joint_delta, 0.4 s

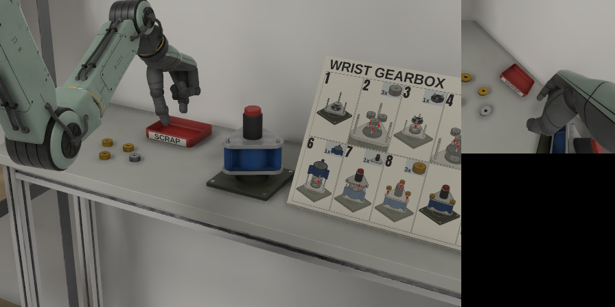R joints -22 19 97 -10 -79 4, 659 210 120, 5 -11 -99, 97 25 2, 32, tips 20 21 149, 20 92 150, 8 52 89, -13 48 80. Torso joints 693. Camera -399 -909 708, 68 61 -41, 67 -74 0

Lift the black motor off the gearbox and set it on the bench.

R623515545577443443499t500500500i500499500m500500500r500500500
